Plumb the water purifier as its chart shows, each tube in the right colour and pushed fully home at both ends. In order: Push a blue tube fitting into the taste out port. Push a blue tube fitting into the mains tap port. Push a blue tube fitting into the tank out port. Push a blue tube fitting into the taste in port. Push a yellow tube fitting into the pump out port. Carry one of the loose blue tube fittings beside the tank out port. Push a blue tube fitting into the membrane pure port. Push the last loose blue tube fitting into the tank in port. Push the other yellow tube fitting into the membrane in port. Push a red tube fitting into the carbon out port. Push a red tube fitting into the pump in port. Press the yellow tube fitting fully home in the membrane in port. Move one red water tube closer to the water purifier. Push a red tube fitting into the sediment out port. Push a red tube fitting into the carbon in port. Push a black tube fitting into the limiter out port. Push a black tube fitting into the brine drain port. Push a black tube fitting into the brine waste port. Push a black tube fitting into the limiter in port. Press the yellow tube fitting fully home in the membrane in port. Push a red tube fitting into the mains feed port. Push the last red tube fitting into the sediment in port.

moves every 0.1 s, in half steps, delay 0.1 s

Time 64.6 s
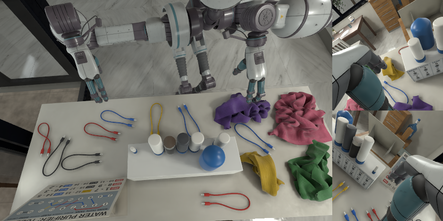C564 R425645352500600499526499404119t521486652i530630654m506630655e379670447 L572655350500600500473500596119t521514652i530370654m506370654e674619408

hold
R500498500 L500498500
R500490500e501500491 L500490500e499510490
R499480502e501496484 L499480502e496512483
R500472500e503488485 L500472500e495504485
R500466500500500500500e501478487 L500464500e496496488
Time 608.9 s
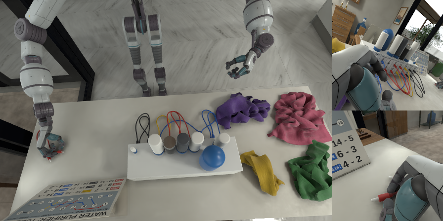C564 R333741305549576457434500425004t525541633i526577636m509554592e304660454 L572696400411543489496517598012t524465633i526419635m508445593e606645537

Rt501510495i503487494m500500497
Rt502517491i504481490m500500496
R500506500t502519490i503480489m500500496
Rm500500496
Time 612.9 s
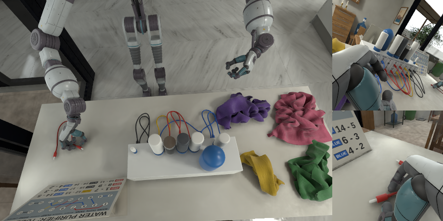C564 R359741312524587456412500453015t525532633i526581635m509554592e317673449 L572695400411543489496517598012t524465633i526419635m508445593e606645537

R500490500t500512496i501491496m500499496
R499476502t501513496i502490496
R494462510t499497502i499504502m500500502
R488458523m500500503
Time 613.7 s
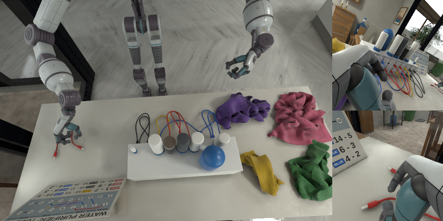C564 R355730319524587456412500453011t524536633i526580635m509554592e309669454 L572695400411543489496517598012t524465633i526419635m508445593e606645537

hold
hold
hold
R498502499498494499500
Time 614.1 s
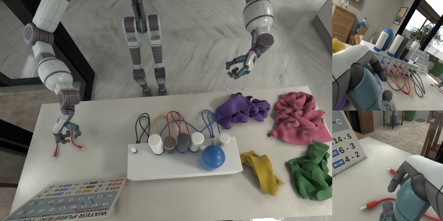C564 R355730319524587456412500453011t524536633i526580635m509554593e309669454 L572695400411543489496517599012t524465633i526419635m508445593e606645537

R495502497495488497500e485486509
R493502496493482496500
R492500495492476495500
R492504495491472492500
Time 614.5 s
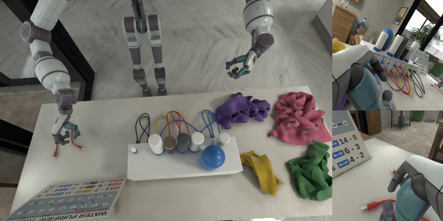C564 R355730318531584456419500442011t524536633i526580635m509554593e305665457 L572695400411543489496517598012t524465633i526419635m508445593e606645537

R490502494489468491500
R490502494489468491500
R488502492490468489500
R491502492491466487500e475462498
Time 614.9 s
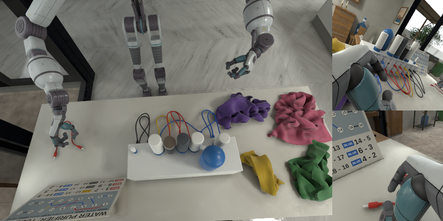C564 R354731317544580459432500427011t524536633i526580635m509554593e301662460 L572695400411543489496517598012t524465633i526419635m508445593e606645537

R491502492491468487500e477456488
R491502492493470488500
R493500493495474490500
R493500496495480492500
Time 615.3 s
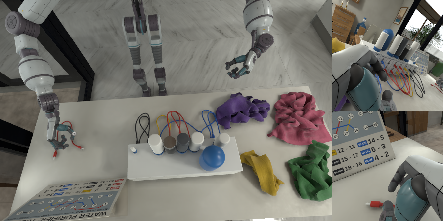C564 R352731315560573467452500412011t524536633i526580635m509554593e296651456 L572695400411543489496517598012t524465633i526419635m508445593e606645537

R493500496497484493500
hold
R494496498
hold
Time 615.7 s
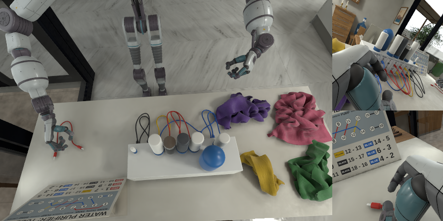C564 R352730315564571471458500409011t524536633i526580635m509554593e295644452 L572695400411543489496517599012t524465633i526419635m508445593e606645537

hold
hold
hold
R516510494
R530518486
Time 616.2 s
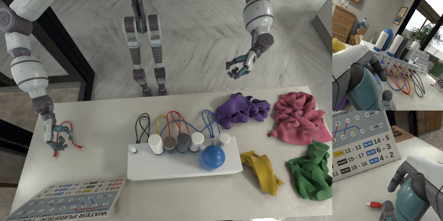C564 R351730315564571471458500409011t524536633i526580635m509554593e295644452 L572695400411543489496517599012t524465633i526419635m508445593e606645537

R541526481500498500500
R540528478
R531532484
R520530491
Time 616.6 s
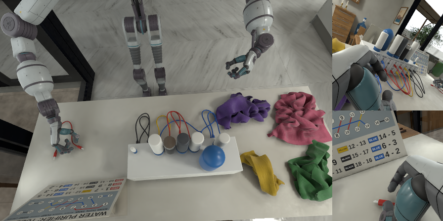C564 R360736311565571472459501409011t524536633i526580635m509554593e301651447 L572696400411543489496517599012t524465633i526419635m508445593e606645537

R508522495
R503518499
R499516502
R500514500
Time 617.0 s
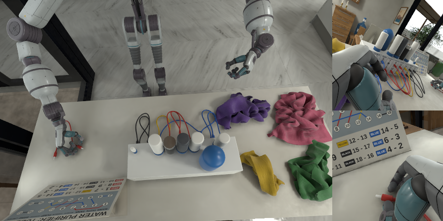C564 R362741310565571471459500409011t524536633i526580635m509554592e303654447 L572695400411543489496517598012t524465633i526419635m508445593e606645537

Rm499500501
R500512500
R500512500500500500500
hold
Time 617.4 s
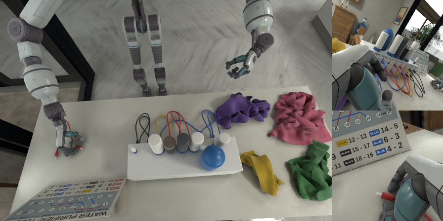C564 R362741310564571471459500409011t525536633i526580635m508554592e304654447 L572696400411543489496517598012t524465633i526419635m508445593e606645537

hold
Ri500501501m500500502
Rt498500501
hold
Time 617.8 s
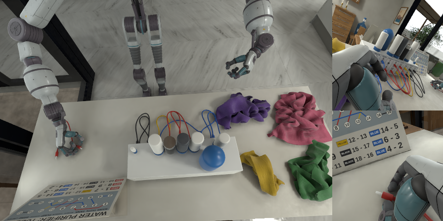C564 R361741310564571471459500409011t525536633i526580635m508554593e304655447 L572696400411543489496517599012t524465633i526419635m508445593e606645537

Rt499501500i500499500m500501501
R500508500t499504500i500495500
R500506500
Ri500495500
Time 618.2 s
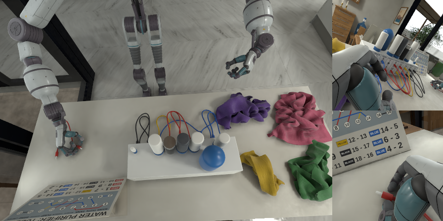C564 R362741310564571471459500409010t525536633i526579635m508554593e304655447 L572696400411543489496517599012t524465633i526419635m508445593e606645537

Rt499502500i501495500
Rt499502500i501495500
Rt499503500i501495500m500500501
R500506500t499499500i500499500
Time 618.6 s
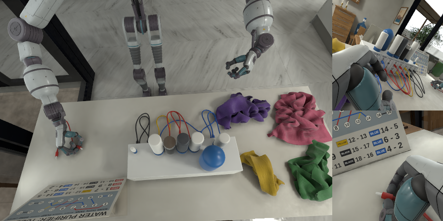C564 R361741310564571471459500409003t525540633i527573636m508554593e304655447 L572695400411543489496517598012t524465633i526419635m508445593e606645537

Rt500508497i501492496m500500498
R500506500t501517492i503484491m500500496
Rt502523488i504479487
Rm500500496
